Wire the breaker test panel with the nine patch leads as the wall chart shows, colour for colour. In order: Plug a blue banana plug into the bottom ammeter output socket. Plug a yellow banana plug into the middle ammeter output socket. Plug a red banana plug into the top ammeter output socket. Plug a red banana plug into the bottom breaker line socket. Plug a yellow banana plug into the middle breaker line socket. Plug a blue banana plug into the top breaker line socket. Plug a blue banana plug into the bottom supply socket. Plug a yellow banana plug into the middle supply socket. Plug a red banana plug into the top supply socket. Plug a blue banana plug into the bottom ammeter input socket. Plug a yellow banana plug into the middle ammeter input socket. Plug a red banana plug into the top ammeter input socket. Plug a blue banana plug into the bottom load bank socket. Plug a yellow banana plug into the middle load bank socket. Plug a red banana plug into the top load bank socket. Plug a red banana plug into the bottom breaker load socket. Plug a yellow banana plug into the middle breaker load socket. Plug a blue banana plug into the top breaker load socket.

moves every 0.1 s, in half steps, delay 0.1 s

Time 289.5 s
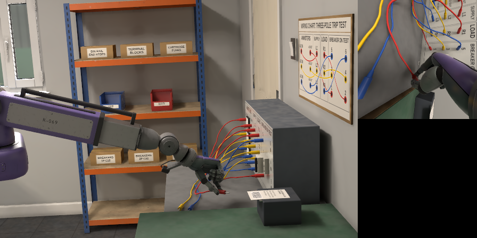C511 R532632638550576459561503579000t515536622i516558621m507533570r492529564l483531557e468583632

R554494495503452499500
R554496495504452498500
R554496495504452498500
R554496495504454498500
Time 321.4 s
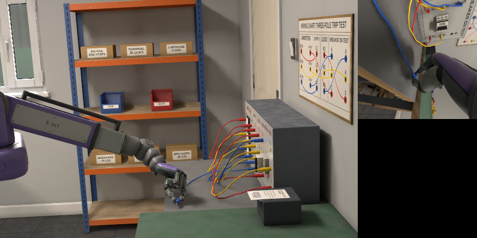C511 R491641650506574433598482489000t515539621i516562622m507533573r492529566l483531559e440596673

R456502533497486483500
R456502533498486484500
R465506525499490487500
R478512515500494493500
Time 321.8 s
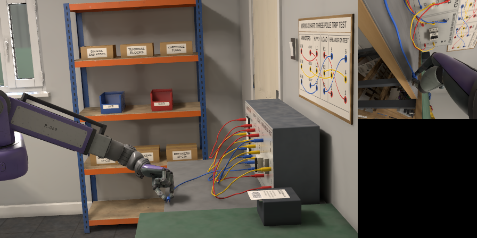C511 R483642657521571433595470499000t515539621i516562622m507533573r492529566l483531559e427600676

R492512504499498497500
hold
hold
hold
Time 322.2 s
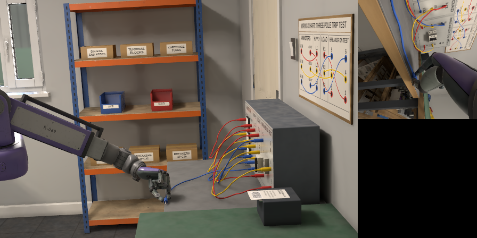C511 R482644658523570433595469500000t515539621i516562622m507533573r492529566l483531559e426602676

R501504498t500504499i500496499r500501499
R503508499t500503499i500497499m500500502r500501501l501500503
Ri500498500m500501504r500501502l501500504
Rt501502500i500498500m500501505r500500503l501500505
Rt502501500i500498500m500501505r500500503l500500504
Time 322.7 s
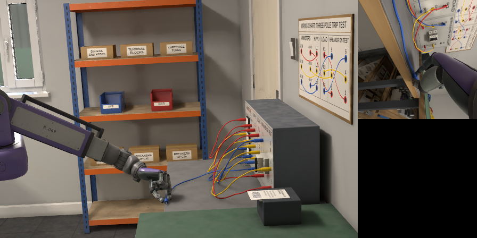C511 R483644658523570433595469500000t514540621i515564622m507533576r492530569l483531561e426603676

Rm500501504r500500502l500501504
Ri500498500m500501504r499500502l500501504
Rt501505499i501493499
Rt502510496i502488497m500500499r500500498l501500500
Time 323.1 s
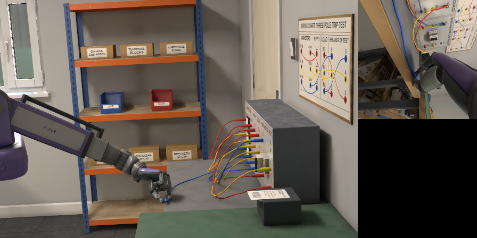C511 R483645658523570433595469500000t515539622i516564622m507534581r491530573l482531565e426603676

Rt502514494i502485496m500499496r500499496l501500497
Rm500499496l502500496
R502492497500494500500m500499496r500499496l501500496
R509478494498486503500m500499496r500499496l501500496
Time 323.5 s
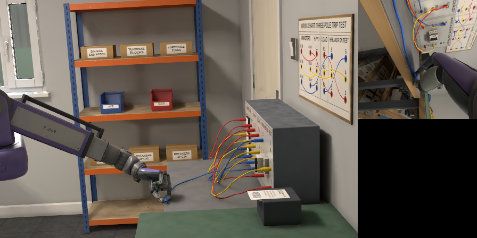C511 R483644658524570433595469501000t515540621i516562622m507534577r492529570l483531561e426602676

R522460488496478507500m500499496r500499496
R538446482493468507500m500499496r500500496l500500498
R551442476492460509500m500499496
R559444472491456511500
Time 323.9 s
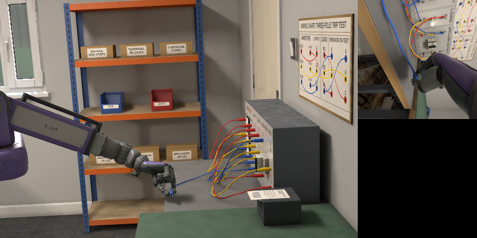C511 R490635655533569436594476523000t515540621i516562622m507533572r492528566l483531558e428593667

R566446469491456511500r500500497l501500499
R569448469491454511500
R568450470491456511500
R565450471491458511500
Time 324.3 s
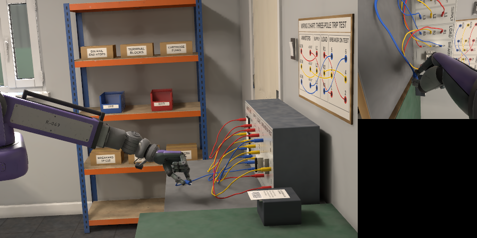C511 R504625650546568443584487552000t515540621i516562622m507532570r492528564l483531556e437582653

R562452471492460509500
R556456473493462507500
R554458473494464506500
R556456473493464507500
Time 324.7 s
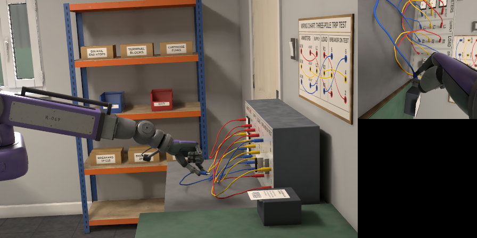C511 R517616645555569453568495573000t515540621i516562622m507532570r492528564l483531556e448573641

R561454473492462509500
R563452474492460509500
R568450473492456509500
R573452474491454511500
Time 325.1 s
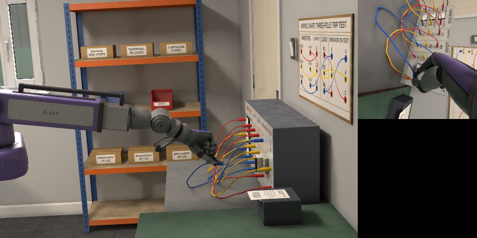C511 R530606640562570465545505589000t515540621i516562622m507532570r492528564l483531556e464564630

R576458476491454511500
R576466479491456511500
R576476483491458511500
R570482489492462509500
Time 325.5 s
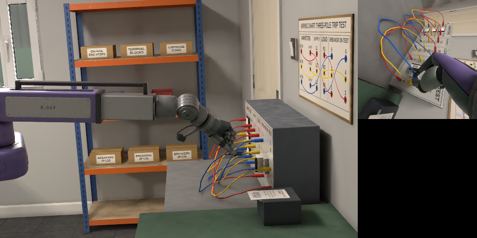C511 R546599637565573480514514598000t515540621i516563622m507532570r492528564l483531556e487555619

R554490495496472507500
R533496498497484505500
R516500498498492503500
hold
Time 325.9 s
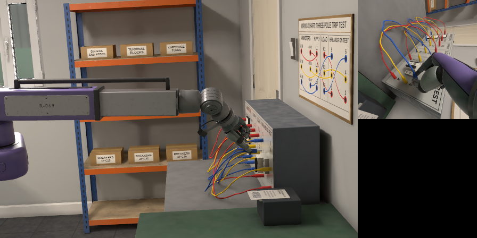C511 R555598636564575487499517599000t515540621i516563622m507532570r492528564l483531556e500553616

R498498499
hold
hold
R510498499499502497500
R523496501501504496500
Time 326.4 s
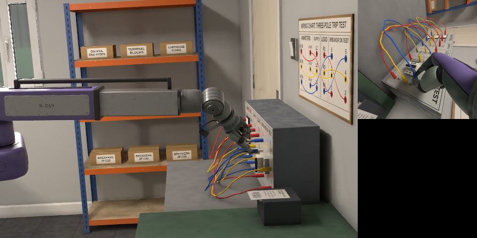C511 R556598636565575487500517599000t515540621i516563622m507532570r492528564l483531556e501553616

R528496502502504494500
R525496502499504494500
R519498500
R512498500
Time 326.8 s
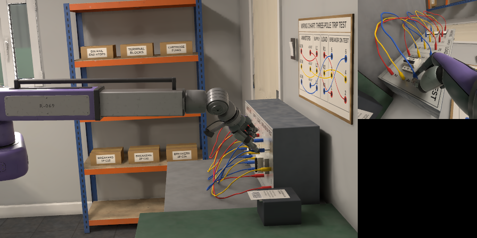C511 R561598636567573485503518598000t515540621i516563622m507532570r492528564l483531556e504553617

R506498499501500498500
hold
hold
R504498498t503516493i503482495r500501499l500500501
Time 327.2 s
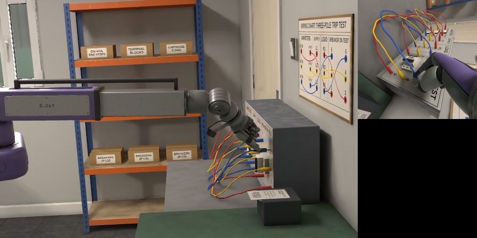C511 R562598636567573485503517598000t515540621i516563622m507532570r492528564l483531556e505553617

R509498497t504525487i505472490l501500502
R512496496t504527485i505470488l501500501
R515498495t504528485i505470488
R515500495
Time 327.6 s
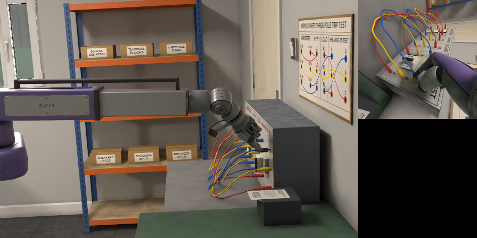C511 R564598636567573486503517599000t516540621i517562622m507532570r493529564l483531557e507553617

R515500495
R518500495
R520500494
R522502495
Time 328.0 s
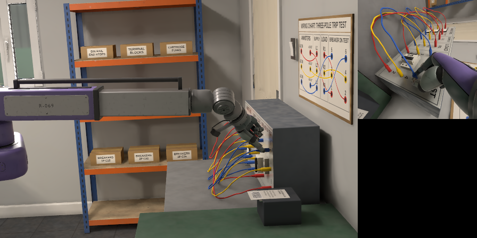C511 R566598636567573486502517599000t517541621i517562622m507532570r493529564l483531557e509553617

R520502494
R516502494
R515502495
hold
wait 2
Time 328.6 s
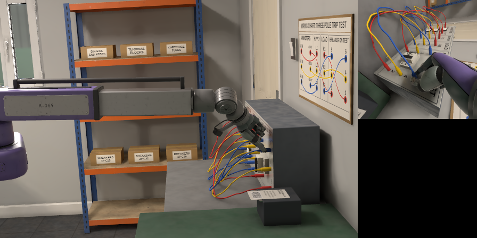C511 R567598636567573486502517599000t519541621i517562622m507532570r493529564l483531557e511553617

R506502494
R498502496
R495500497
R495500497
R495500497
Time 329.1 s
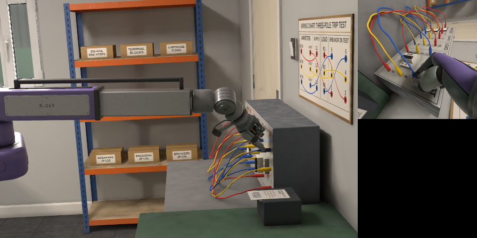C511 R566598636567573486503517599000t517541621i516562622m507532570r493529564l483531557e509553617

hold
hold
R499498497
hold
Rt504528485
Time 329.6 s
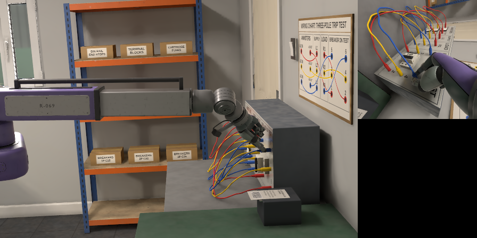C511 R566598636567573485503517598000t516541621i516563622m507532570r493529564l483531557e509553617

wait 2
Rt502515493i502484495
Rt500499500i500499500r500500501
Ri501500500r500500501
Rt500499500i500499500r500500499
Rt500499500i500499500r500500499
Rt500499500i499500500
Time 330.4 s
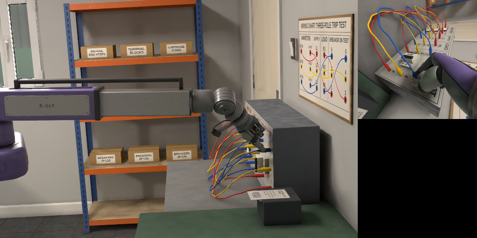C511 R566598636567573485503517598000t516539621i516565623m507532570r493529565l483531557e509553617

Rt500495500i500504500m500500501r499500500l500500501
Rt500489500i500507500m500500503r499500503l500499505
Rt499490500m500502511r499501509l499500508
Ri499501500m500501508l500500505
Rt499497501i499498500r499502506l500502508
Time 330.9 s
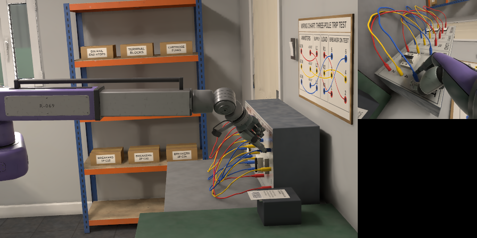C511 R566598636567573485503517598008t516529621i516572623m507533578r492529571l482530563e509553617

Ri500497500m500501505r499502505
R493490500i500497500r500501503l500502506
R484478499r500500502l500501502
R465468499m499502504l500500502
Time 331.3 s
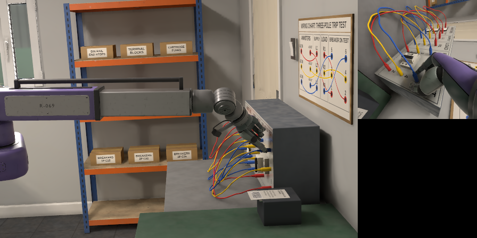C511 R565597636567573485503517598009t515527622i515568623m507534583r491531578l482532569e508552617

R443466499
R422470499l500500501
R405478499m500501501r500500499
R397480499t500498500i500503500
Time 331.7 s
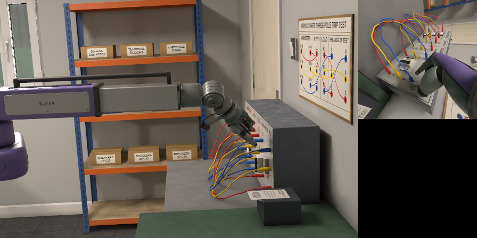C511 R553591636567573485503517598009t515527622i515568623m506536587r491531579l482532570e493547617

R396476498t500494500i500506500
R396470498t500491500i500509500
R398464498t500490500i500510500
R403462498
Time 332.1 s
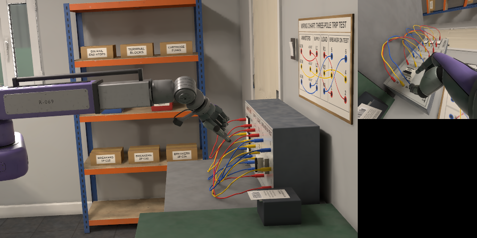C511 R531586636568572485503517598020t515520622i515575623m506536587r491531578l482532570e472542617

R413464498
R427470498
R448478499
R469486499
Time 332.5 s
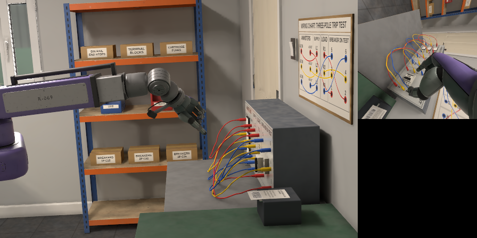C511 R515579636567572485503517598028t515515622i515580623m506536587r491531578l482532570e457538617

R487494498
hold
hold
hold
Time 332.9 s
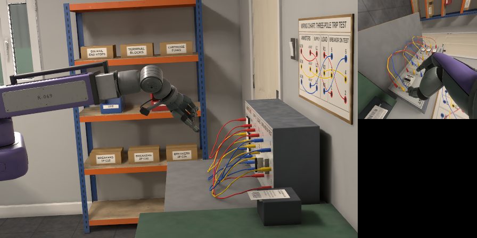C511 R512578635567573485503517598028t515515622i515580623m506536587r491531578l482532570e455537617

hold
hold
hold
hold
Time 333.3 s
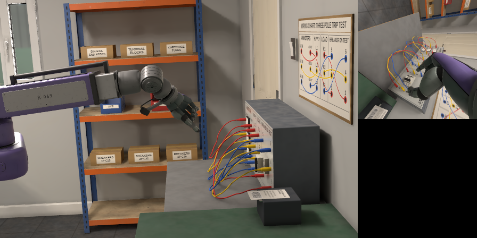C511 R512578635567573485503517598028t515515622i515580623m506536587r491531578l482532570e455537617

hold
hold
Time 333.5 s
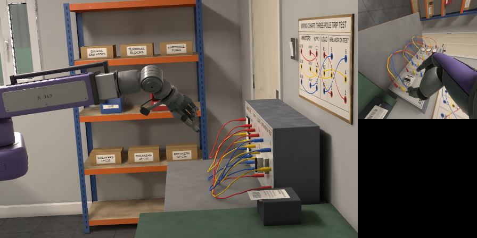C511 R512578635567573485503517598028t515515622i515580623m506536587r491531578l482532570e455537617

R498498499
done
